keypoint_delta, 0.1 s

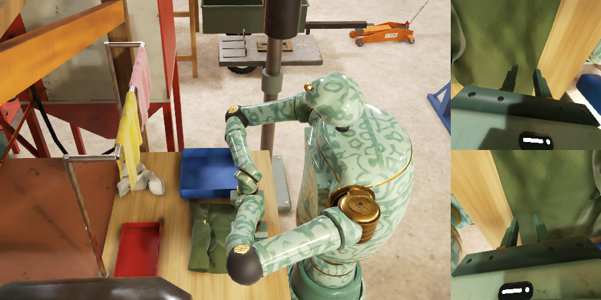R 73 1212 1003, 0 100 0, -100 1 -1, 32. L 75 1213 872, 1 100 0, 100 -1 1, 32. Base. Camera 1235, 0 66 75, 100 0 0

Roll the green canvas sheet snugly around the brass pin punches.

R500507500501501500501501500 L501507500 B500500500
